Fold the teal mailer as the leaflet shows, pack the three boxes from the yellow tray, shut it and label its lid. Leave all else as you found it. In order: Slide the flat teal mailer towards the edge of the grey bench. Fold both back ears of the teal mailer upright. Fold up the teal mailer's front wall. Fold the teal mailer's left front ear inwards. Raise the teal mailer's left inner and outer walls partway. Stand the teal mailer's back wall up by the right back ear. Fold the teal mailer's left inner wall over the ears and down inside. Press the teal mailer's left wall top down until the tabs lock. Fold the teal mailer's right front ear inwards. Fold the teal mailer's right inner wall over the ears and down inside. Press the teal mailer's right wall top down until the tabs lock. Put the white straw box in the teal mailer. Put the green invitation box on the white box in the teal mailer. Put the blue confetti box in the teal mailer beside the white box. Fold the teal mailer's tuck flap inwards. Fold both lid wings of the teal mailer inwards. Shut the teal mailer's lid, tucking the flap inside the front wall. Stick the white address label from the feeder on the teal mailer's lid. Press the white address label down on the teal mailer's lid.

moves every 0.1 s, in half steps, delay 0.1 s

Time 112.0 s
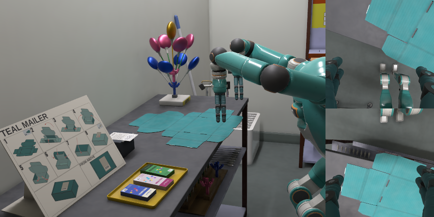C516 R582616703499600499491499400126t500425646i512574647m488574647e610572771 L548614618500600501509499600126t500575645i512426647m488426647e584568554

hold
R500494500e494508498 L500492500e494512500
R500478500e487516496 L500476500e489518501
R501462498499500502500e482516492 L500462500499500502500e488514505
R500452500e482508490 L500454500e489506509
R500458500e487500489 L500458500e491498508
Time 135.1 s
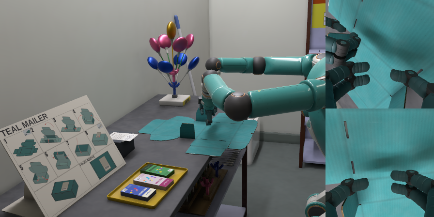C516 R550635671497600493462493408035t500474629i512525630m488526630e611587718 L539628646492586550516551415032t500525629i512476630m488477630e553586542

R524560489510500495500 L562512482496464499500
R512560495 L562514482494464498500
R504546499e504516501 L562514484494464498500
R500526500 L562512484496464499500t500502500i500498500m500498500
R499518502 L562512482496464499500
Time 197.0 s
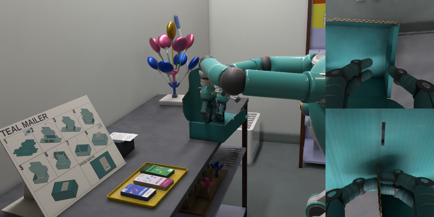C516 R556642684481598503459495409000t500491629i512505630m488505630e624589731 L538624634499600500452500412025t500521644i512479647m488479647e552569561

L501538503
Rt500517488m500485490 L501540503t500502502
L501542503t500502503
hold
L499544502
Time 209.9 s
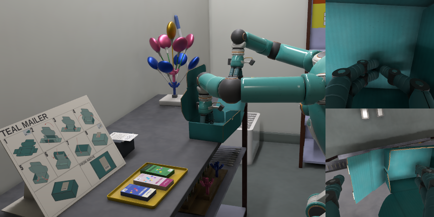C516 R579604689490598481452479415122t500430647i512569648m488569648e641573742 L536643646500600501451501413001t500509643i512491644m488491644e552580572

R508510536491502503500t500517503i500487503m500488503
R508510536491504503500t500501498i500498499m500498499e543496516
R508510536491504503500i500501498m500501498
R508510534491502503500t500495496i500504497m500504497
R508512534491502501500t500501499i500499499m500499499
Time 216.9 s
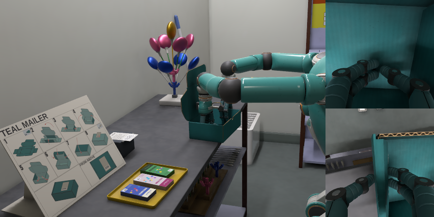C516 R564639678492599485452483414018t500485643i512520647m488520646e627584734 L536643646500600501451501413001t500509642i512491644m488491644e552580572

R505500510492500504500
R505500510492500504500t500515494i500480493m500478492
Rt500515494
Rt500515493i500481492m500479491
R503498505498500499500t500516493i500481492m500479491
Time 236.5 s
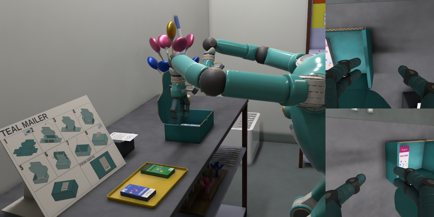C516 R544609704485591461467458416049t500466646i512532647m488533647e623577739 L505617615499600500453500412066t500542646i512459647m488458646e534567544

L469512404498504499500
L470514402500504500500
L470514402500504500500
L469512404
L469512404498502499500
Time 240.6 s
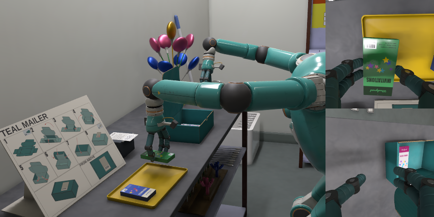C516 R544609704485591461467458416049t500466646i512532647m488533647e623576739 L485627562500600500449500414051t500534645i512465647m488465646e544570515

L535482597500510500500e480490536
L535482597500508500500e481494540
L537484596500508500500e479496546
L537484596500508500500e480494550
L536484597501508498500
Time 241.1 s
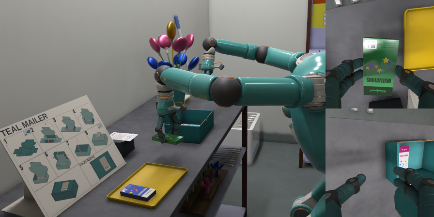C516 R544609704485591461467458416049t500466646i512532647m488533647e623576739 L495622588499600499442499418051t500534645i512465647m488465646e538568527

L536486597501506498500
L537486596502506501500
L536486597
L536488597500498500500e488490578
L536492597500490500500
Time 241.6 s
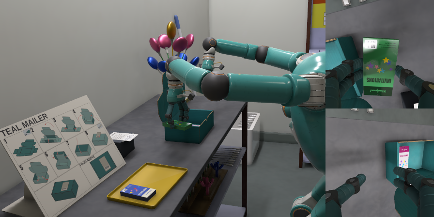C516 R544609704485591461467458416049t500466646i512532647m488533647e623576739 L506619615500600500440499420051t500534645i512465647m488465646e534568546

L538492598502484501500
L539494596502484501500
L537496596500486500500
L536496597500484500500e512494588
L538494598502484501500e518490590
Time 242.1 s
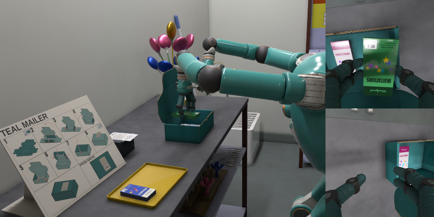C516 R544609704485591461467458415049t500466646i512532647m488533647e623577739 L516617642500600500452500412051t500534645i512465647m488465646e534567570

L537494596502484501500e524494591
L535494589500486500500e530496585
L531498575500488500500e530496579
L517498545e520496544
Le505500510
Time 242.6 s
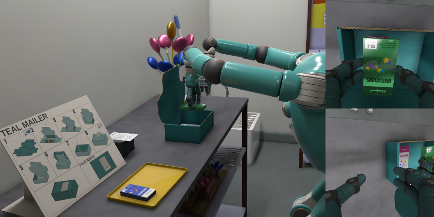C516 R544609704485591461467458416049t500466646i512532647m488533647e623576739 L525616663500600500462499407051t500534645i512465647m488465646e542565591

hold
hold
hold
hold
L497526501
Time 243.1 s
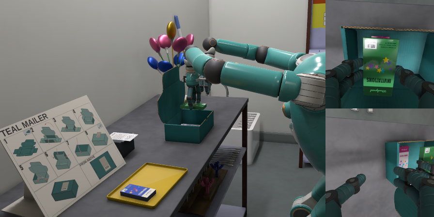C516 R544609704485591461467458416049t500466646i512532647m488533647e623577739 L525616663500600500462500407051t500534645i512465647m488465646e541566591

L494554505500498500500
L494572506
L492576506
L493566502
L494550500
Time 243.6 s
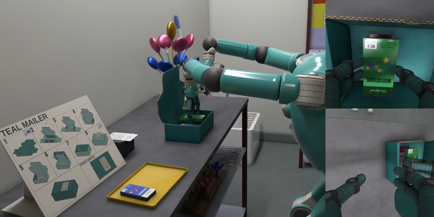C516 R544609704485591461467458416049t500466646i512532647m488533647e623577739 L523634664500600500463500407051t500534645i512465647m488465646e541576592

L496534501
L497522501
L497510501
hold
hold
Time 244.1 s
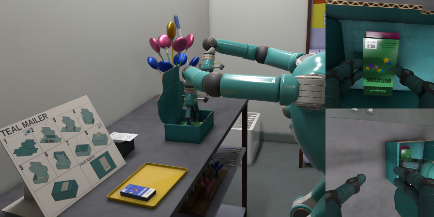C516 R544609704485591461467458416049t500466646i512532647m488533647e623577739 L522639665500600500463500407051t500534645i512466647m488465646e541579592

hold
hold
hold
L500498500
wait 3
Lt500496500i500504500m500504500
Lt500499500i500501500m500501500
Lt500501500i500499500m500499500
Lt500502500i500497500m500497500
Lt500504500i500496500m500496500
Lt500507500i500494500m500494500
L500502500i500496500m500496500
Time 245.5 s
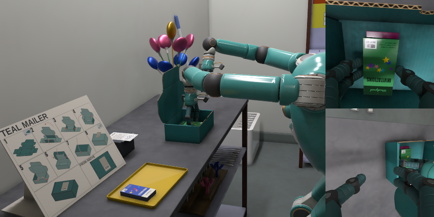C516 R544609704485591461467458416049t500466646i512532647m488533647e623577739 L522639665500600500463500407058t500537646i512462647m488462647e541579592

hold
Lt500501500
hold
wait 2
L503480499e501482498
L504444499500502500500e502462501
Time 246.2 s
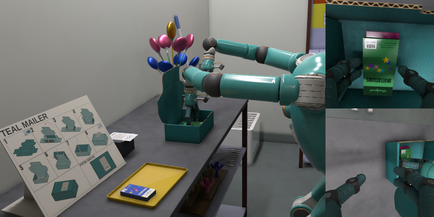C516 R544609704485591461467458416049t500466646i512532647m488533647e623576739 L522637664500600500463500407066t500542646i512459647m488459647e541577592

L502414492
L500404481500502500500
L489422457
L476456423499502502500
L466484401e471488401
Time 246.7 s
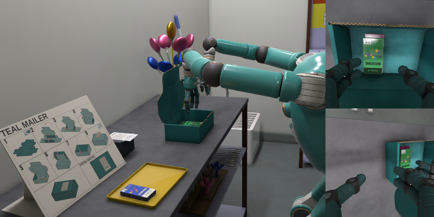C516 R544609704485591461467458416049t500466646i512532647m488533647e623576739 L520617655498600500461500408066t500542646i512459647m488459647e538567582

L463496398500502500500e476494396
L463498398500502500500e483498400
L463498396500502500500e490496407
L463496398500502500500
L463504396500502500500
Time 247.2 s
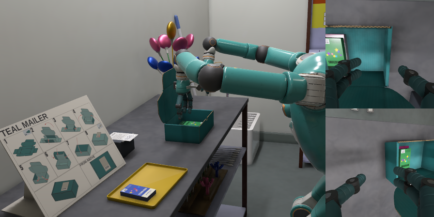C516 R544609704485591461467458416049t500466646i512532647m488533647e624576739 L510616626498600501459500409066t500542646i512459647m488459647e533566555

L463502398500502500500
L465502399500502500500
L465506397500502500500
L465508397499502502500e520498422
L465508399499502502500e524494432
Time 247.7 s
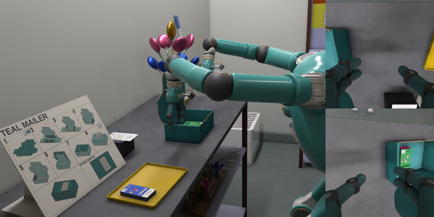C516 R544609704485591461467458416049t500466646i512532647m488533647e624576739 L500617598497600502458500409066t500542646i512459647m488459647e537567531

L465510397e524498436
L463508396500502500500e528500438
L463506396
L465510397499502502500
L465510399499502502500
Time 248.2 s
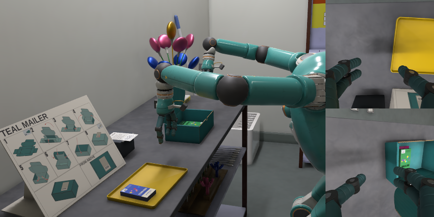C516 R544609704485591461467458416049t500466646i512532647m488533647e623576739 L490620569496600502456500410066t500542646i512459647m488459647e545567515

L465508399499502502500
L465508397499502502500
L465510397500502500500
L465510397500502500500
L465508399499502502500e510496488
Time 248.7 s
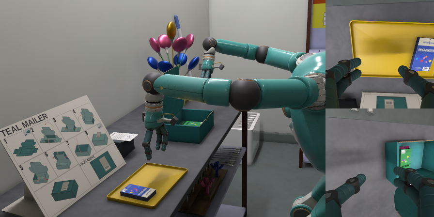C516 R544609704485591461467458416049t500466646i512532647m488533647e623576739 L480622541495600503454501411066t500542646i512459647m488459647e550568507

L465508397499502502500
L466508401499502502500
L469508411499502502500
L478506436
L490504472
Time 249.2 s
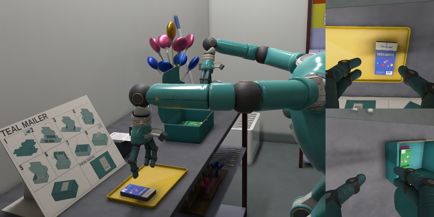C516 R544609704485591461467458416049t500466646i512532647m488533647e623576739 L472625516494600504453501412066t500542646i512459647m488459647e549570507

hold
hold
hold
L490528505
L482556509
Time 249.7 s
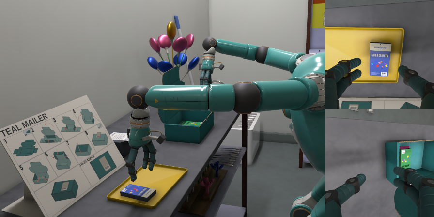C516 R544609704485591461467458416049t500466646i512532647m488533647e623576739 L471627516494600503453500412066t500542646i512459647m488459647e549571508

L484570510
L492566504
L497552501
L500534500
L500516500
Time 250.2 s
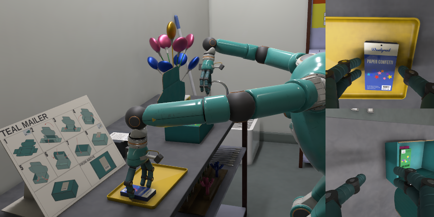C516 R544609704485591461467458416049t500466646i512532647m488533647e623577739 L468642517494600503453500412066t500542646i512459647m488459647e546578510

hold
hold
Lt500496500i500504500m500504500
L500502500t500495500i500505500m500505500
L500500500t500495500m500505500
Lt500495500i500505500m500505500
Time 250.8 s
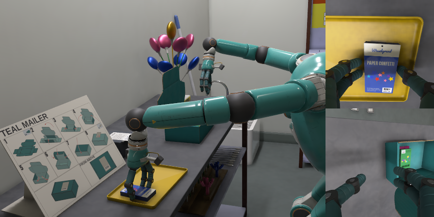C516 R544609704485591461467458416049t500466646i512532647m488533647e623577739 L468642517494600503453500412058t500538646i512462646m488463647e546578510

L501498498t500495500i500505500m500505500
L501492498t500495500i500505500m500505500
L500470500t500500499i500505500m500500499
L500448506t500497499i500501500m500502499
L509436530t500493499i500503500m500504499e506466495
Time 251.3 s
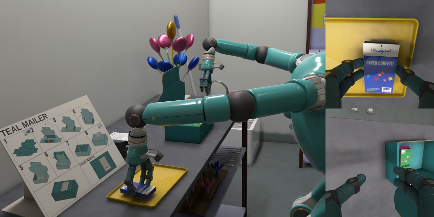C516 R544609704485591461467458416049t500466646i512532647m488533647e623577739 L469636517494600503453500412054t500536645i512466647m488465646e547575510

Re500494500 L521438559t500489498i500505499m500507499e511462491
L531456581500504500500i500506499
L539478596501508498500i500507499m500508499
L538484600500508500500
L538490600500506500500
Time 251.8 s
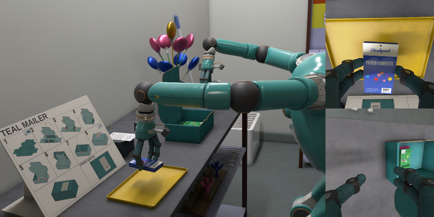C516 R544609704485591461467458416049t500466646i512532647m488533647e624576739 L477626539494600503449499414051t500534645i512466647m488466646e549569508

L539490602503506499500
L539490602503506499500e487490521
L538490600500506500500
L538490600500504500500
L538492598501504498500
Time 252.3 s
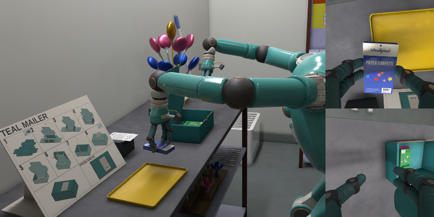C516 R544609704485591461467458416049t500466646i512532647m488533647e624576739 L488623567494600503445499417051t500534645i512466647m488466646e545568514

L538488600503506499500
L539488602502506501500
L540490601500506500500e474496555
Re500506500 L538490600501506498500e474492561
L538490600501506498500e475492566
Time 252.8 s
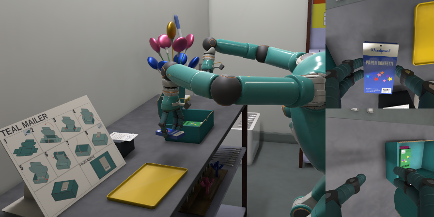C516 R544609704484591461467458416049t500466646i512532647m488533647e624576739 L499620595495600504440500420051t500534645i512466647m488466646e538567528

L538492600500500500500
L540492601502494501500
L540496601502488501500
L537500602500482500500
L537500602500478500500e493496594
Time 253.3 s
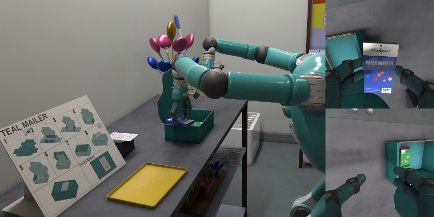C516 R544609704485591461467458416049t500466646i512532647m488533647e623577739 L509619623494600503446500416051t500534645i512466647m488466646e533567550

L538502600502476501500e500492592
L536502593502478501500
L531504581502482501500
L517504547500488500500
L504498514
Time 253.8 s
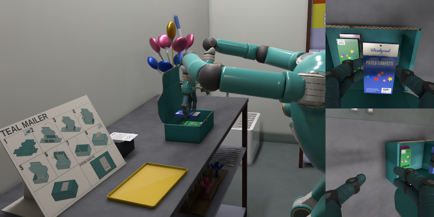C516 R544610704485591461467458416049t500466646i512532647m488533647e624576739 L518619645494600502463500407051t500534645i512466647m488466646e535567571

hold
hold
L500500500
hold
Re497512501 L497514501e496520499
L495540503e495528503
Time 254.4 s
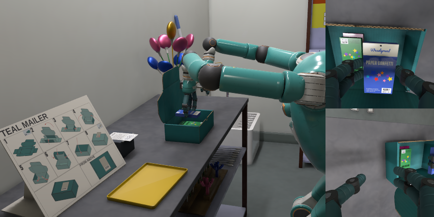C516 R544609704485591461467458416049t500466646i512532647m488533647e623577739 L518619645494600503463500407051t500534645i512466647m488466646e534568571

L493562502
L490568505
L491576501
L493562502
L495544503
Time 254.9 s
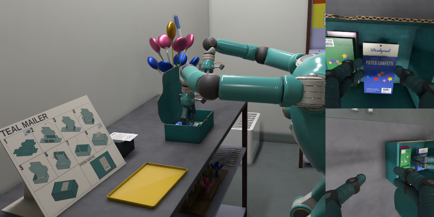C516 R544609704485591461467458416049t500466646i512532647m488533647e623577739 L515637646494600502463500407051t500534645i512466647m488466646e533578572

L496528501
L497518501
hold
hold
hold
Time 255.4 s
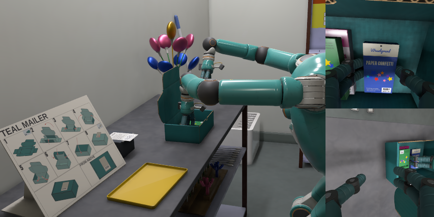C516 R544609704485591461467458416049t500466646i512532647m488533647e623577739 L515642647494600503463500407051t500534645i512466646m488466646e533581572

R491490503485504502500 Lt500496500i500503500m500504500
R481480509470510501500 Lt500501500i500501500m500501500
R477478512466510502500 L500500500t500501500i500499500m500499500
R478476510466510502500 Lt500502500i500497500m500497500
R479476508466510502500 Lt500503500i500495500m500495500
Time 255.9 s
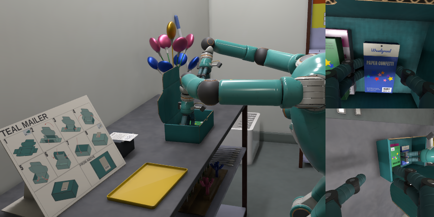C516 R540605705481581444462441428049t500466646i512532647m488533647e622580738 L515642647494600503463500407054t500537645i512466646m488465646e533581572

R479476508466512502500 L503500499499500502500t500507500i500492500m500493500
R479478508466512502500 L516492495505500512500t500506500i500492500
R479480508466510502500 L531488489509500519500i500492500
R479478508468510502500 L536496484506502514500i500497500
R479478508468510502500 L532508485i500501500e498492480
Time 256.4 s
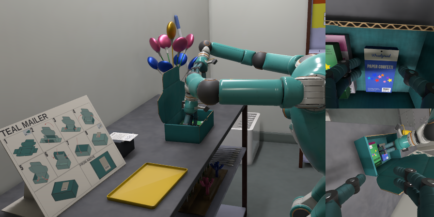C516 R534598707473558423458421455049t500466646i512532647m488533647e619585737 L519641645484599506463500407068t500543645i512456646m488458646e532579566

R479478508466510502500 L519518493
R479480508466510502500 L506520500
R479482506466512502500 L503518499
R480484502466512502500
R483486501466510502500 Li500499502
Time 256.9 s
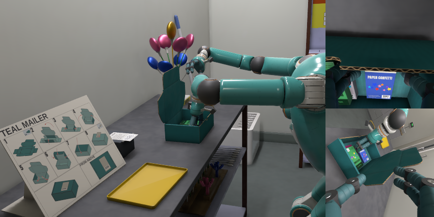C516 R528592708464531412456411487049t500466646i512532647m488533647e617592736 L522643644484598508463502407067t500543645i512459645m488458646e532579565

R485486502466510502500e498542493 Li500498502
R484488499466510502500e499552489 L501516496496500501500
R481490494468510501500e496552486
R465486472479506500500e480534477 Li500497502
R451482449491502501500
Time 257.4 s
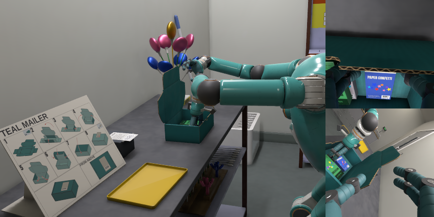C516 R523587707455503411457411518049t500466646i512532647m488533647e615603732 L522642644484598509463502407067t500543645i512459646m488458646e532579564

R452488439
R466500443 Li500496502
R484504465
Li500496502
hold
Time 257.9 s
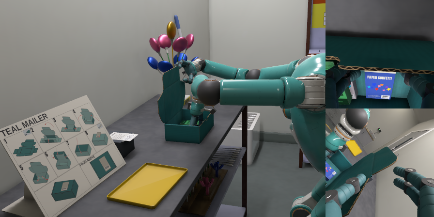C516 R514586695455501411458411520049t500466646i512532647m488533647e610605728 L522642644484598509463502407067t500543645i512459646m488458646e532579564

hold
Li500495502
hold
hold
Li500494502
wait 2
R484500478
R471500453
R473500447506504508500 Li500493501
